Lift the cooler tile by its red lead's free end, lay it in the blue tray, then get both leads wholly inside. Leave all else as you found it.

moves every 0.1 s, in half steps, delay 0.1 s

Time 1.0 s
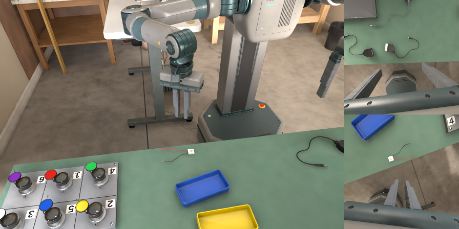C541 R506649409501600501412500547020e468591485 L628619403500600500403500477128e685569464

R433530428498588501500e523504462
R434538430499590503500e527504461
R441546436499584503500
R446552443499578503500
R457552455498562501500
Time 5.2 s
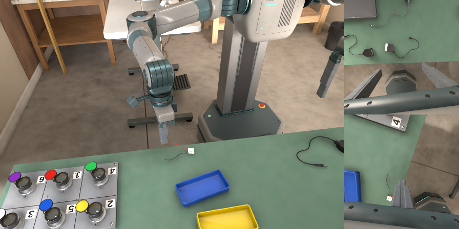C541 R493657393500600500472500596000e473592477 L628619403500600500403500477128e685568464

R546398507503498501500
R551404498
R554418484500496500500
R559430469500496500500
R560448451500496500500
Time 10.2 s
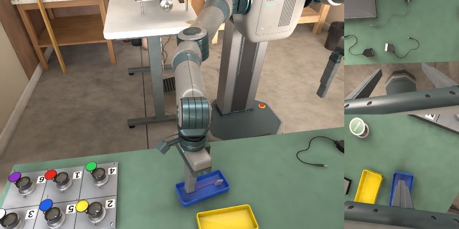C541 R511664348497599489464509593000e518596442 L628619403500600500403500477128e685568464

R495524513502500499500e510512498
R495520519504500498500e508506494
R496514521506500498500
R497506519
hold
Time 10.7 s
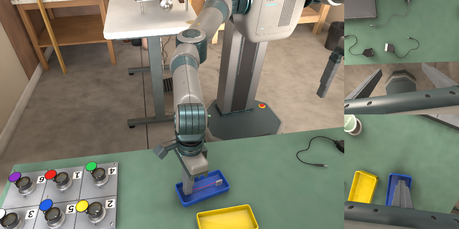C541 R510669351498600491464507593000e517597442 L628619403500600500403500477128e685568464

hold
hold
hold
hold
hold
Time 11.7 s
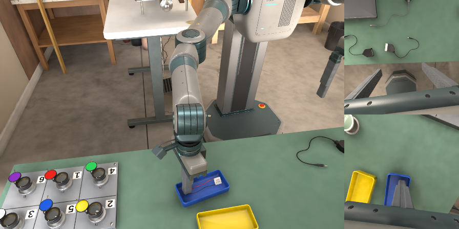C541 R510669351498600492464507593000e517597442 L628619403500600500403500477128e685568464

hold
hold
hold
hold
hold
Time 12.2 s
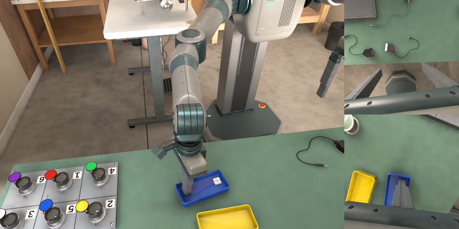C541 R510669351498600492464507593000e517597442 L628619403500600500403500477128e685568464

hold
hold
R503496501498500501512
R503494497496500502518
R503494497
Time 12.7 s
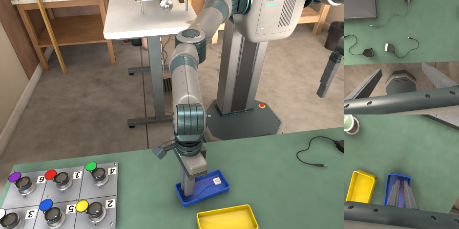C541 R510669351498600491464507593018e517597442 L628619403500600500403500477128e685568464

R504492498
R503480503
R502462504
R500436504
R497414503
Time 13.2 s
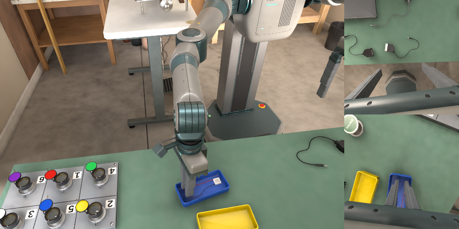C541 R510665350498600490464508593018e517595442 L628619403500600500403500477128e685568464

R493400503498500501500
R489396500496500502500
R487406501494500502500
R487422501494500502500
R491448504
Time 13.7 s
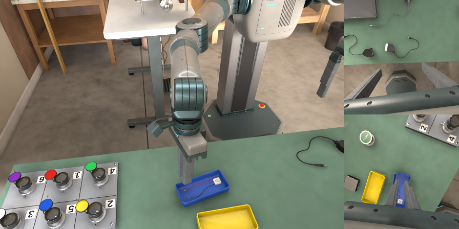C541 R508647349497599488464510593018e517587442 L628619403500600500403500477128e685568464

R495470504
hold
hold
hold
hold
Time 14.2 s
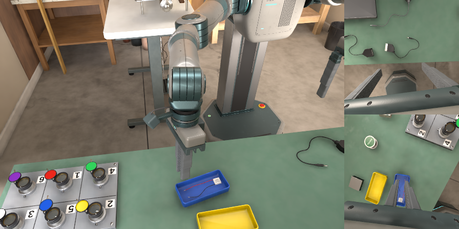C541 R507644348497599487464511593018e517585442 L628619403500600500403500477128e685568464

hold
hold
hold
hold
hold
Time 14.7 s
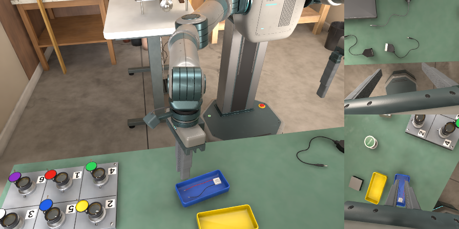C541 R507644349497599487464511593018e517585442 L628619403500600500403500477128e685568464

hold
hold
hold
hold
hold
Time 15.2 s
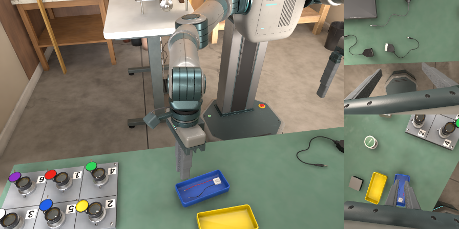C541 R507644349497599487464511593018e517585442 L628619403500600500403500477128e685568464

done
